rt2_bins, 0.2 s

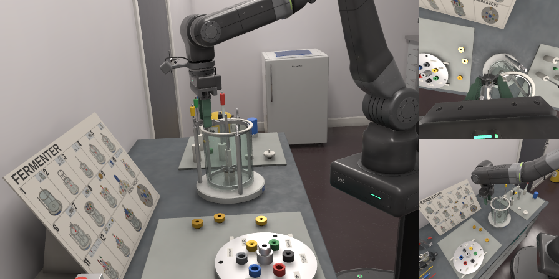R 573 -148 236, 0 0 -100, -25 -97 0, 35. Base. Camera 985 719 512, -41 -85 -32, -89 46 -8

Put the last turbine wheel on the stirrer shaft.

0 100 114 140 129 128 127 184 128 128 128
